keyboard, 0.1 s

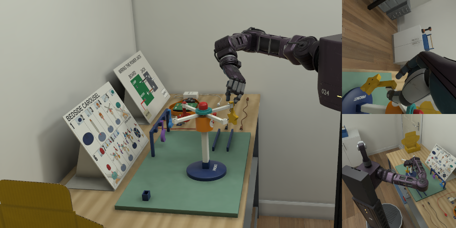R 177 477 1452, -33 90 -27, 55 -5 -83, 15, tips 13 20 104, 13 60 106, 5 36 61, -8 35 53, -18 34 47. Base. Camera 730, -2 34 94, 100 7 0

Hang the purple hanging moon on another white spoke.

> d1 r8 w4
